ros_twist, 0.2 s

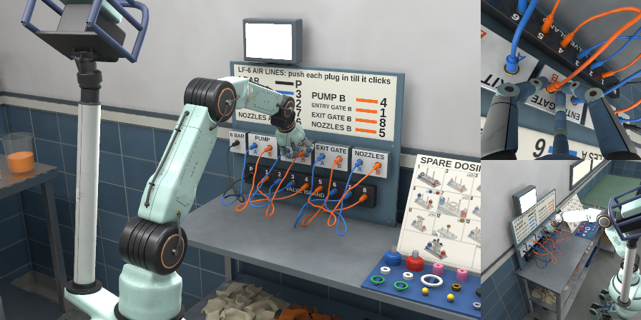R 675 153 1083, 59 21 -78, -33 95 1, 18, tips 0 -31 147, 8 5 146, -9 5 147. Base. Camera -728 -995 1677, 67 67 -32, 70 -71 -3

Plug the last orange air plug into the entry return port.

twist: {linear: {x: -0.100, y: -0.031, z: 0.087}, angular: {x: 0.00, y: 0.00, z: 0.00}}
gripper: {position: 0.054}
thumb: {thumb_x: 0.000, thumb_y: -0.045, thumb_z: 0.000}
index: {index_x: 0.060, index_y: 0.035, index_z: 0.000}
middle: {middle_x: -0.060, middle_y: 0.035, middle_z: 0.000}
cmd_vel: {linear: {x: 0.000, y: 0.000}, angular: {z: 0.00}}
